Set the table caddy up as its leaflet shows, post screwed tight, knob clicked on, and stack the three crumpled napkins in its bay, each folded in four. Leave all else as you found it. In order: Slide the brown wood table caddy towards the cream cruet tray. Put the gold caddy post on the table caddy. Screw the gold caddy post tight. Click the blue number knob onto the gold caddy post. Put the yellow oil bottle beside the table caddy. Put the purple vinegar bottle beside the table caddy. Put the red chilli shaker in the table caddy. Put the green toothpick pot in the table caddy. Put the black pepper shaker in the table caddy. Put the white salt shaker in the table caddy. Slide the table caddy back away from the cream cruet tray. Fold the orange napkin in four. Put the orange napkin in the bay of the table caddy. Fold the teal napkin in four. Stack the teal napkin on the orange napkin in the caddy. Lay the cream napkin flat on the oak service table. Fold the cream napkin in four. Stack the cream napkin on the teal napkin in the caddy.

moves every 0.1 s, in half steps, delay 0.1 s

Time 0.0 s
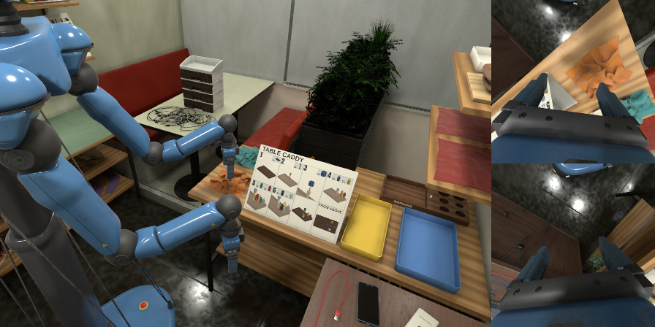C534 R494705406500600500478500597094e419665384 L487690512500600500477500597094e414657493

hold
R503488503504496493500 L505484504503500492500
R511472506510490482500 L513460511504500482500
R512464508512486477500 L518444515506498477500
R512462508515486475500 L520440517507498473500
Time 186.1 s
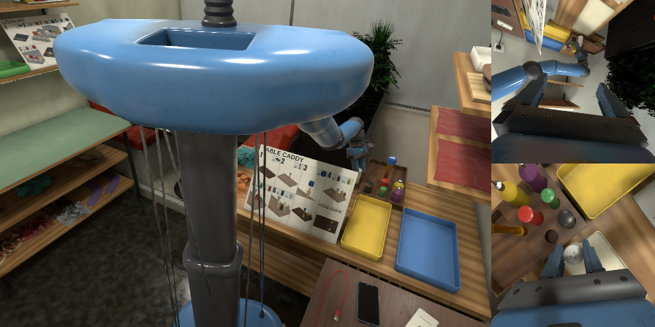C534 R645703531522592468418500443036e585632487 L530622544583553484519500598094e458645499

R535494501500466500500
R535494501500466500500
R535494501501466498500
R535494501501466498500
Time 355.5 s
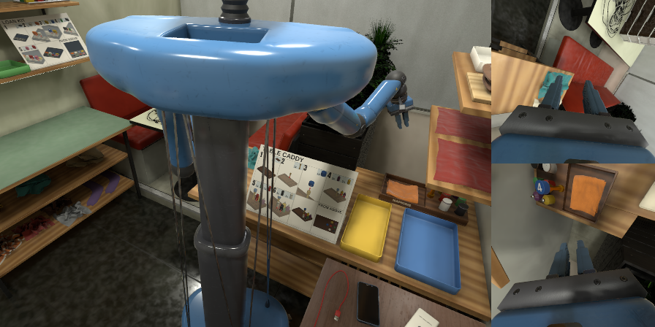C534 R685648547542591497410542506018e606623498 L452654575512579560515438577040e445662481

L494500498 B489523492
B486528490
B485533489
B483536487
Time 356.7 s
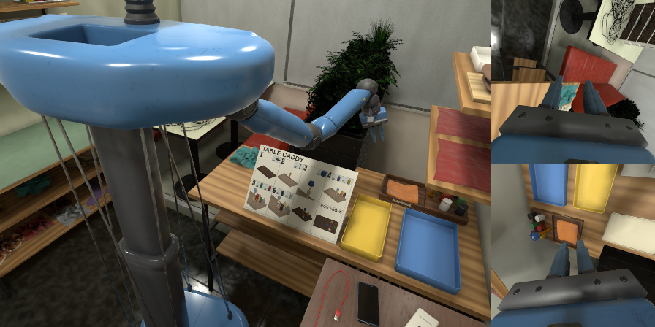C534 R639648509542591491411542518018e554623471 L412654568520579558525438575040e392662475

B477550482
B477549482
B477548482
B479546483
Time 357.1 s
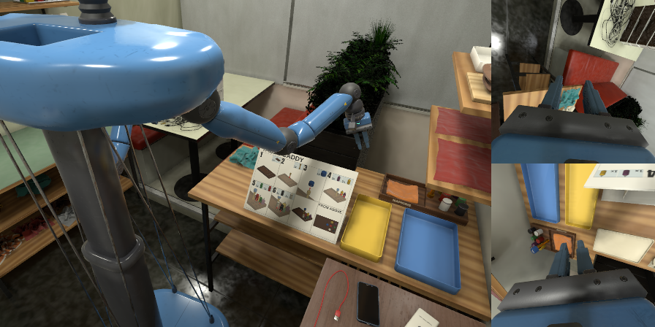C534 R619648495541591489413543523018e532623462 L396654567523579557529438573040e371662475

B480543485
B481540486
B483536487
B485532488
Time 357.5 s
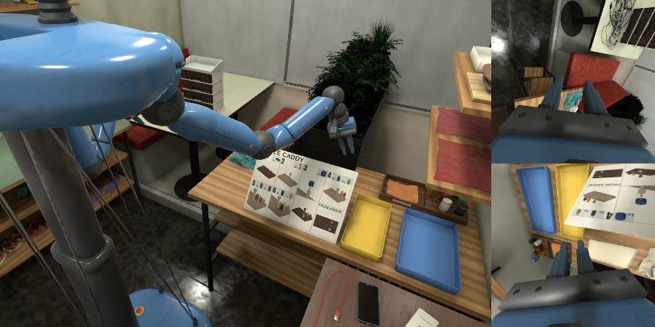C534 R602647484541590487414543527018e513623455 L382654566526579556532438572040e353662476

B487528490
B489523492
B491518493
B493513495
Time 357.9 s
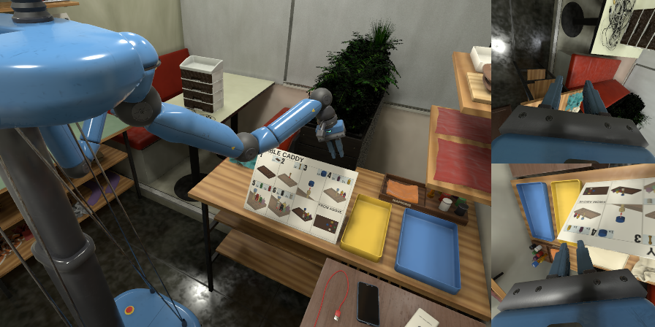C534 R592647479540590486414543529018e504623453 L374654566527579555534438571040e344662477

B496509497
hold
B501503497
B502507492
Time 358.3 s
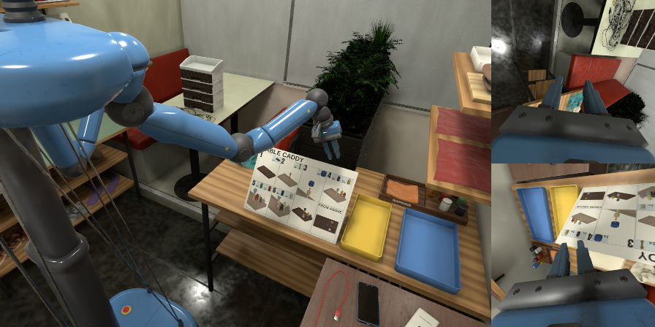C534 R589647477540590486415543530018e500623451 L372654566528579555535438571040e340662477

B503513485
B504519479
B505525474
B507530468
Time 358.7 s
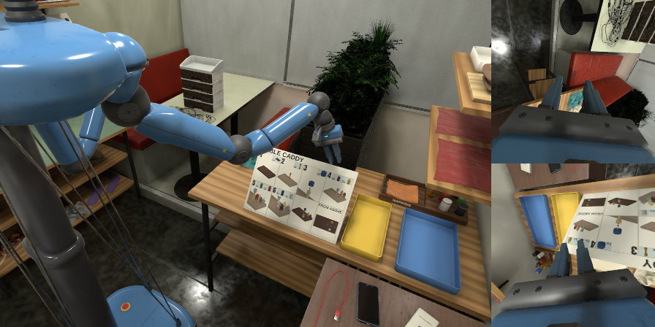C534 R588648470539591484416542535018e497623449 L376654570530579554539438569040e339662482

B509534462
B510538457
B511542453
B513546448
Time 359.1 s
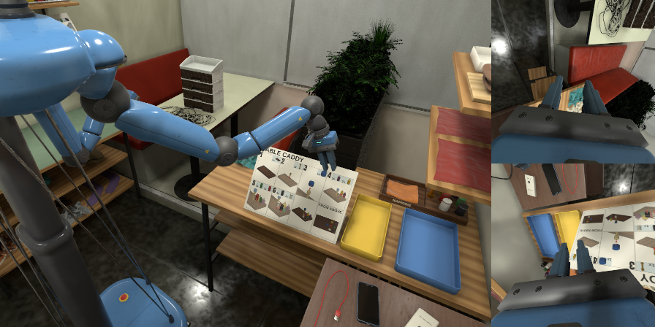C534 R579648455537591479421542545018e488623446 L381654580537579549547438563040e334662496

B514550444
B515554440
B516558436
B517561432
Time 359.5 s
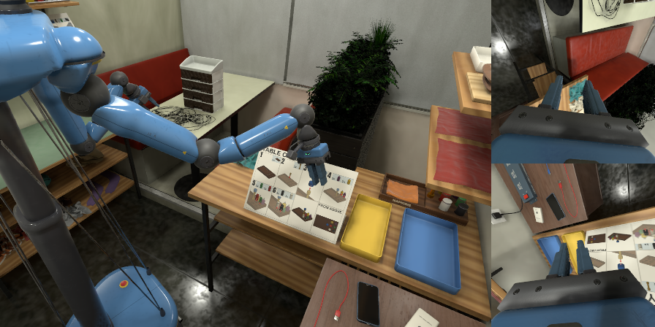C534 R562648432532591472432542560018e470623441 L394654595546579541558438553040e331662525

B518563429
B519564428
B520566426
B520567424
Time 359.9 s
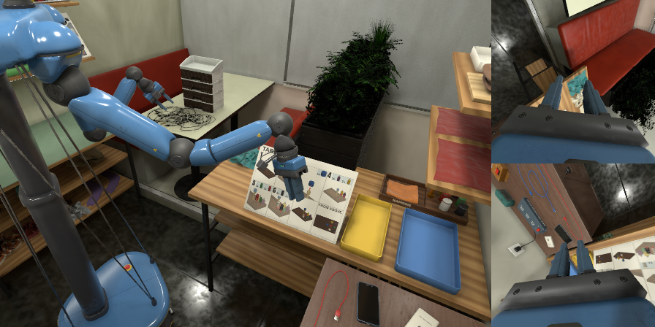C534 R542647414526591467445542572018e455623441 L408654607553579531568438540040e332662546

B520569422
B520570421
B521570422
B521569422
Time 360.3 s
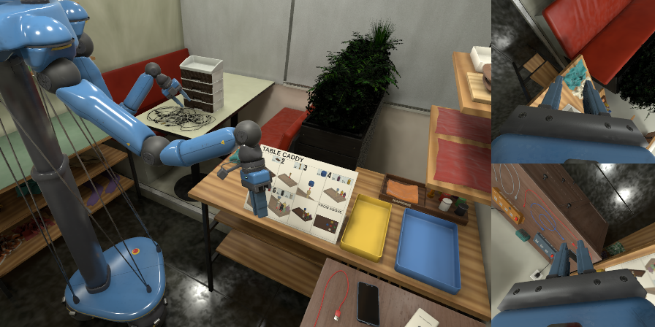C534 R513648397517591461464542583018e435623444 L429654617559579518575438523040e341662576

B520568423
B520567424
B519566425
B519564427
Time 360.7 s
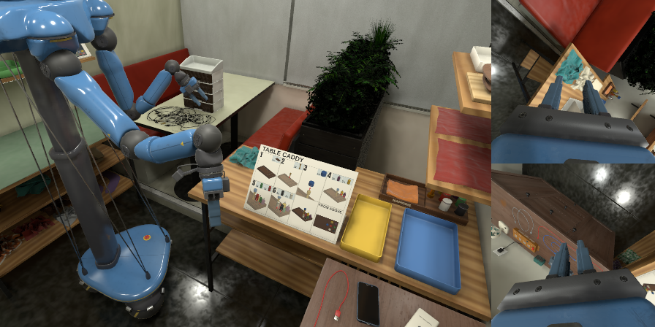C534 R477648388506591458487542590018e412623455 L454654622562579501579438502040e361662608

B518562430
B517560433
B515557437
B514553440
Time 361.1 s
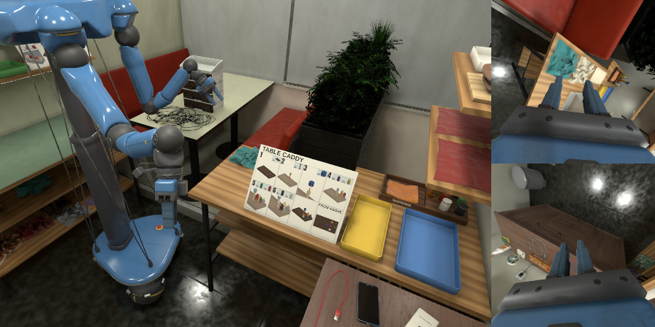C534 R451647387499591458504543590018e401623463 L472654621561579490578438488040e375662623

B514550444
B513546448
B511542454
B509537459
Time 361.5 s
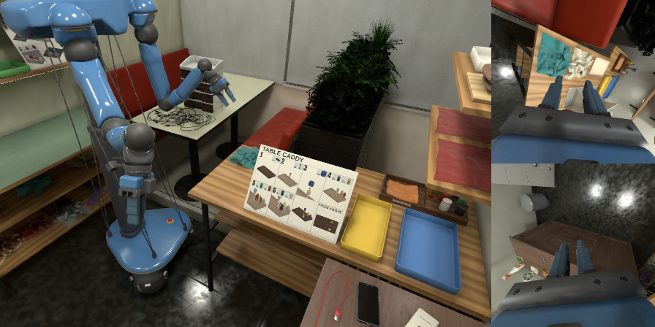C534 R428647391491590458519543589018e391623475 L488654618558579480575438475040e394662636

B508532464
B507528468
B506523474
B504518481
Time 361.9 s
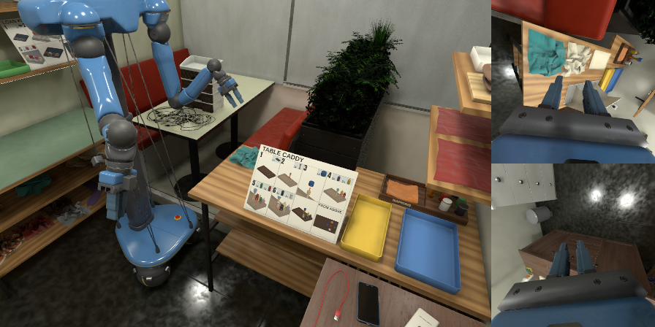C534 R414647395487590460528543586018e386623483 L498654614556579473571438467040e407662643

B503512487
B501507492
hold
hold
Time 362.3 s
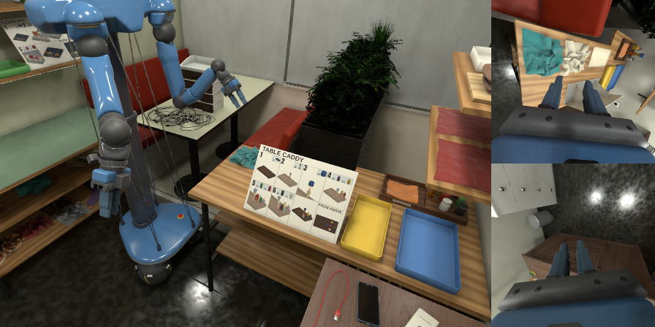C534 R409648397485590460531543585018e384623486 L501655613555579472570438464040e412662646

hold
hold
hold
hold
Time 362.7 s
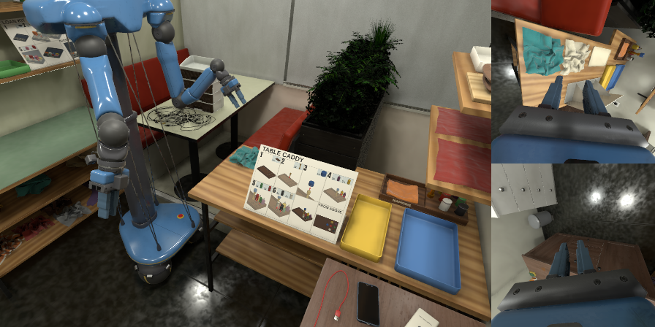C534 R409648396486591460531542585018e384623486 L500654612555579472570438464040e412662646

hold
hold
hold
hold
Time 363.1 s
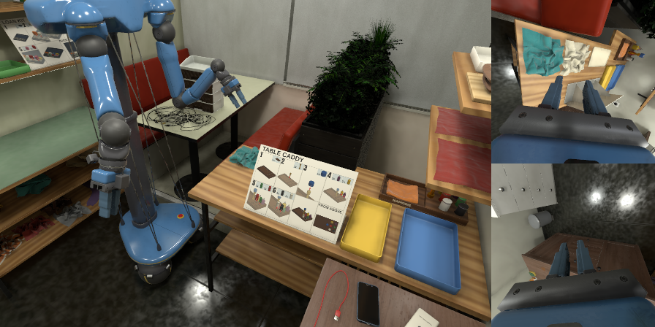C534 R409648396485591460531543585018e384623486 L501654612555579472570438464040e412662646

hold
hold
R520506541500490500512 L503508503501500503490
R538514580498482499500 L503514505504500508500
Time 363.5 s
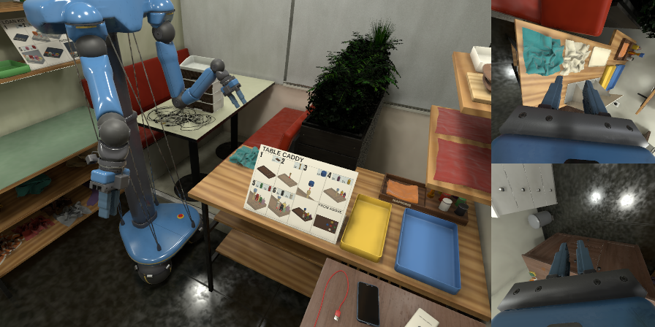C534 R409648397486591460530543585018e384623486 L501655612555579472570439464040e412662646

R546518596497478501500 L503518509504500508500
R546516596497478501500 L505516510504500508500
R546518596498478499500 L504518508504500508500
R545520593498478499500 L503516505504500508500
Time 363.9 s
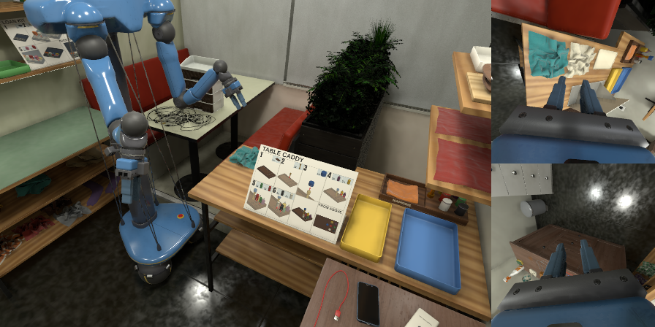C534 R421652420494590456514545588030e385639503 L502659614549583474574445462030e414662645

R542520594499478502500 L503516505504502508500
R542520594499478502500 L503516505506502508500
R542520594500480500500 L502516507506500508500
R542520594498478499500 L504516508504500508500
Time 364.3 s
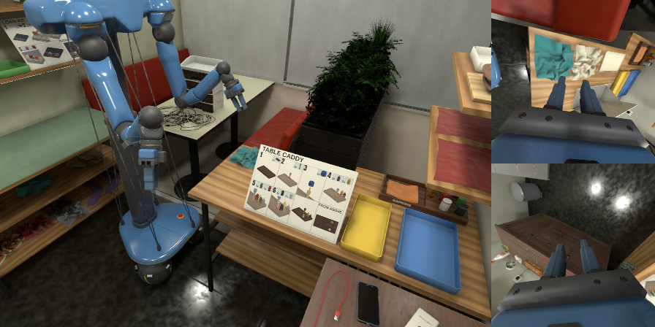C534 R429656439500589454501546589030e385646514 L502662615544587477577450460030e416662645

R542520594498478499500 L504516508504500508500
R540520594500478500500 L502518507504500508500
R538520595502478501500 L502516507504500508500
R538522595502478501500 L502516507504500508500
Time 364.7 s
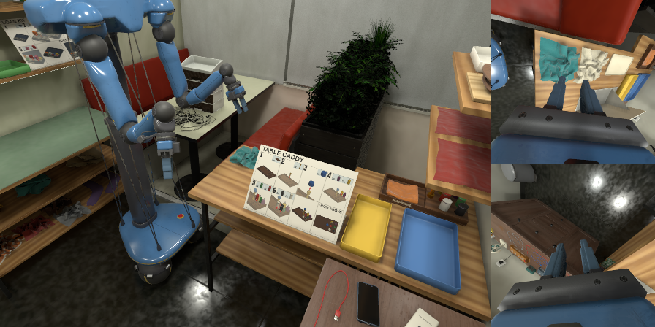C534 R438660460508588454486547587030e382653526 L503666617539590479580456458030e418661645

R538522595503478503500 L504516506504500508500
R537524597507478504500 L504516506504500508500
R536526599509478503500 L502516507506502508500
R534524598508478503500 L502516507506502508500
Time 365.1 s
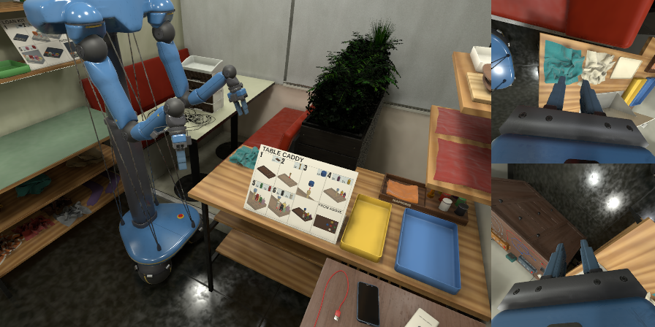C534 R446666481513590459470543585030e380656536 L504670618533593482582462457030e420661644

R533524598507478504500 L504516506504500506500
R532526599509478505500 L503516505504500506500
R530526599509476503500 L502516507504500508500
R533526598508476503500 L504516508504500508500
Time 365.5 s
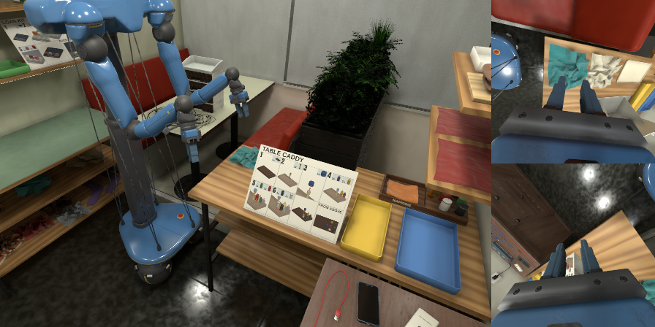C534 R453671504516593466455537581030e379658543 L504674619528595485584468455030e422660644

R534524598508478503500 L504516508504500508500
R532524599508478503500 L502516507504500508500
R533522598508478503500 L503516505504500508500
R534522598509478505500 L504516506504500508500
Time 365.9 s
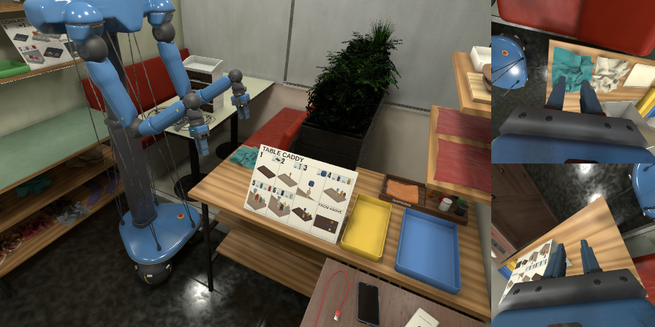C534 R461677528520595475439532572030e379658550 L505678621521597488586476454030e424660644

R537520597509478505500 L504516508504500508500
R539518598509480505500 L502516507504500508500
R539518598508482507500 L503516505506502508500
R540518596509484510500 L503514505506502508500
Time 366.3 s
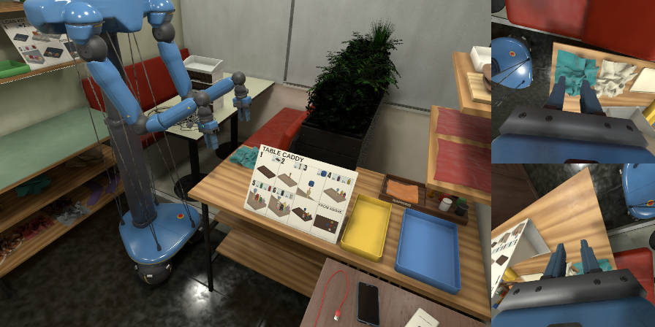C534 R468681547518597483428525565030e384657554 L506681622516598491587481454030e426659643

R540516596509484511500 L502514507504500508500
R540516594509484511500 L504516508504500508500
R541514596509486510500 L504516508504500508500
R544514595509486510500 L503516505504500508500
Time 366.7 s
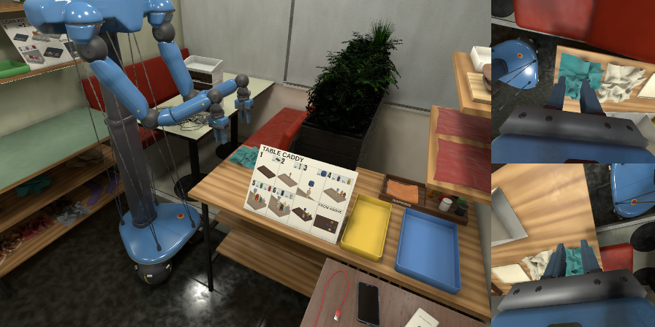C534 R477686568511599490419515557030e394652560 L507685624510599494587489452030e429658643

R544514595509484510500 L503516505504500508500
R540512587508486509500 L503514505504500506500
R524506553504492506500 L501508504503500503500
hold
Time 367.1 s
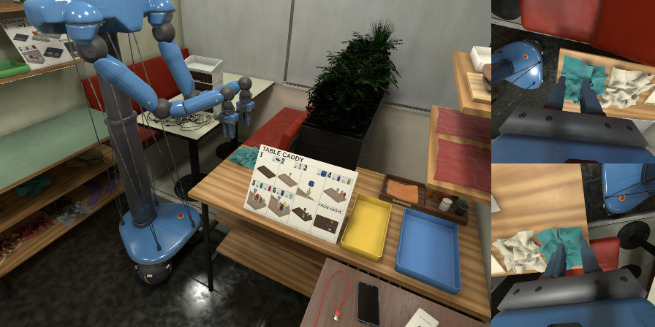C534 R486688588504600497413505549030e406642569 L507688625505600497588494452030e431657643

hold
hold
R499498497
hold
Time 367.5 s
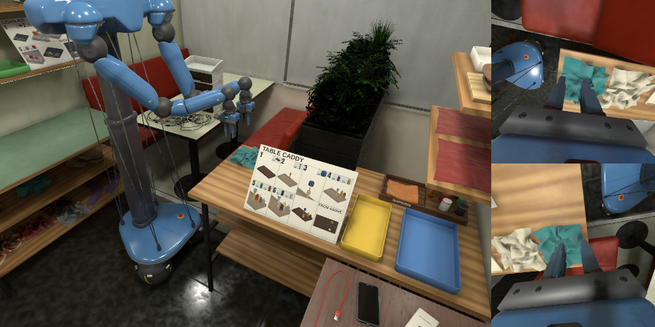C534 R486688589504600497413505548030e408641569 L507688625505600497588495452030e431657643

hold
R503500499 L502502501
L501500498
hold
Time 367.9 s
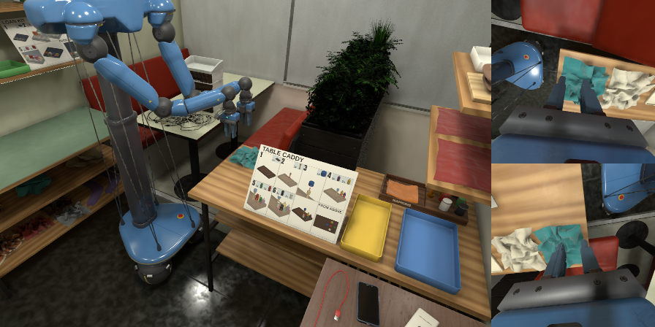C534 R487688589504600497413505548030e408641569 L507689625505600497588495452030e431657642

hold
hold
R500502500 L499504502
R500514500e498518499 L499516502e500516500
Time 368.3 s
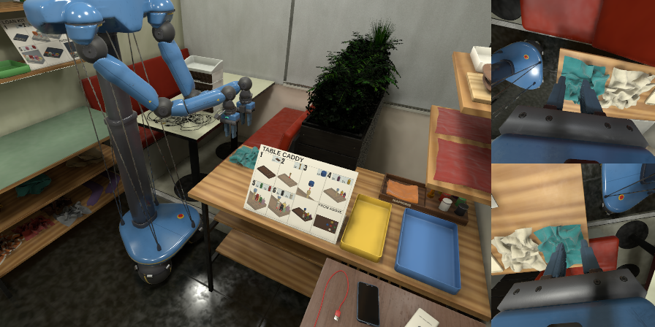C534 R487688588504600497413505548030e408641569 L507688625505600497588494452030e431657642

R500530500e498534499 L500530500e502532501
R498544499e498544499 L500542500e500542500
R500552500e498544499 L500550500e497542501
R500550500e498544499 L500550500e497542501
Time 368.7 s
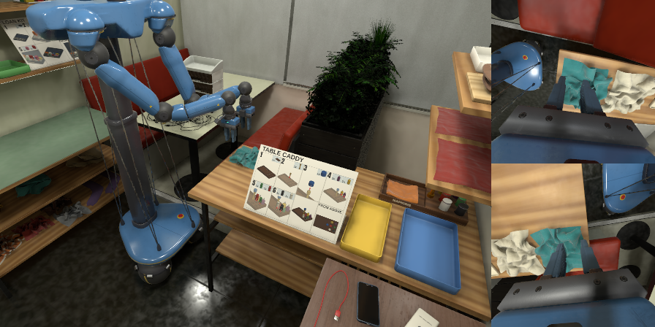C534 R487698588504600497413505548030e408649569 L507698625505600497588495452030e431666643

R500542500e498542499 L500544500e500542500
R500538500e498542499 L498540499e500542500
R500538500e498542499 L498538499e500542500
R500540500e498542499 L500540500e500540500
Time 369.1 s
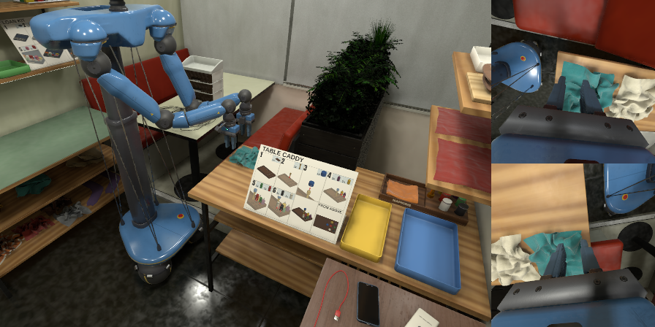C534 R487706588504600497413505548030e407656569 L507707625505600497588494452030e431673643

R500534500e500542500 L500534500e502540501
R500522500e500536500 L500522500e504534499
hold
hold
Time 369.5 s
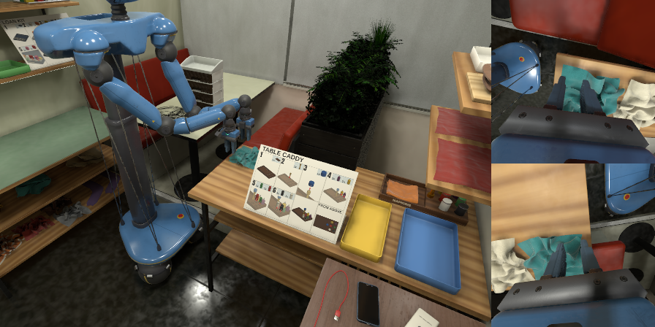C534 R487713588504600497413505548030e408666569 L507713625505600497588495452030e431682642

hold
hold
hold
R502520488503498505470 L503520497503502505470
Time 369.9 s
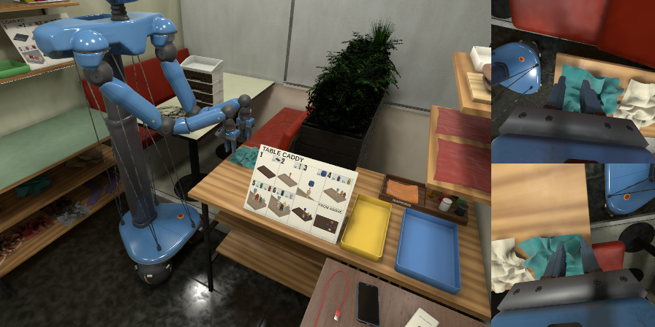C534 R487713588505600497413505548030e408665569 L507713625505600497588494452030e431682642

R502540475506498508500 L508540496505502510500
R503548473504500506500 L508546494504500508500
R501550477 L506544496
R500544487 L503536497
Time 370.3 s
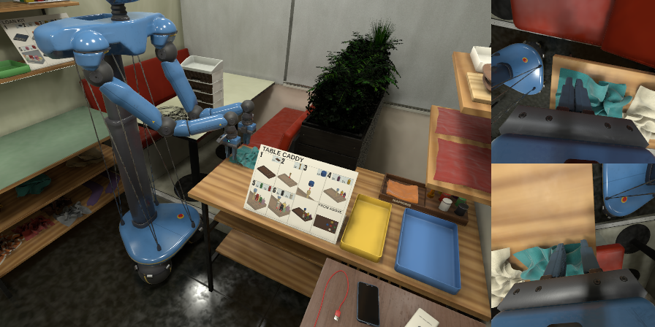C534 R487723583500600500412500548016e409665566 L509722624500600500588500452000e433681642

R501534498500500500500 L500528500
R506520508 L499522502
R508510515 L499516502
R509504518 L500510500
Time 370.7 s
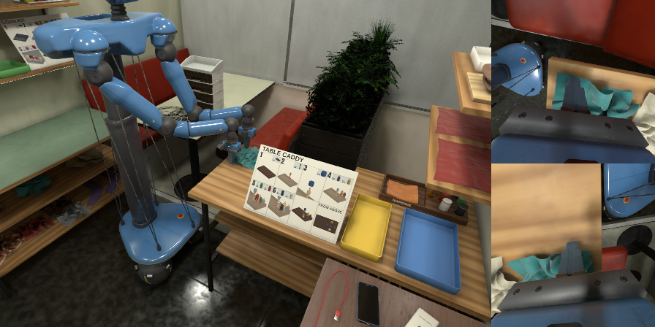C534 R488728584500600500412500548000e410664566 L509727624500600500588500452000e432681642

R508502515 L501508498
R506506508 L500508500
R501508503 L500508500
R500504500
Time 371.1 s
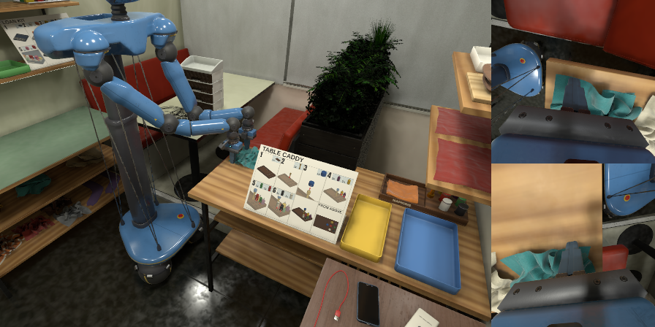C534 R490729586500600500412500548000e412662568 L509729624500600500588500452000e432681642

hold
hold
R491504490 L497504497
R482504479 L493504496
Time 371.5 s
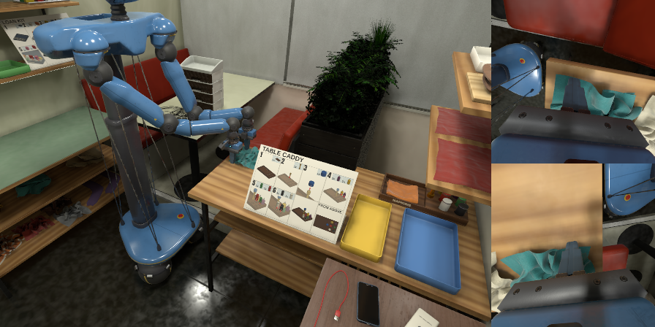C534 R489729586501600500412500548000e411662568 L509729624500600500588500452000e432681642

R479504474 L489504494
R479504474 L488504492
R477504473 L490504492
R477504473 L492504493
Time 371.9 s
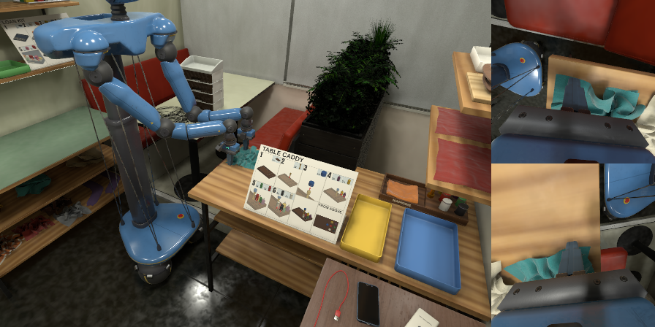C534 R485729581501600500412500548000e408666566 L507729623500600500588500452000e431682642

R479504476 L490504492
R479504476 L490504492
R479504474 L490504492
R480504477 L490504492
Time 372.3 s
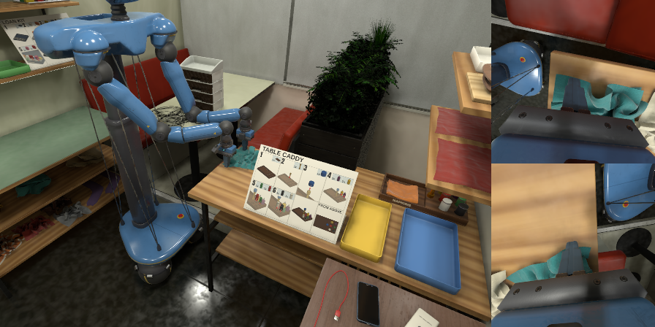C534 R481729576501600500412501548000e403670563 L506729621500600500588500452000e430682641

R486504485
hold
hold
hold
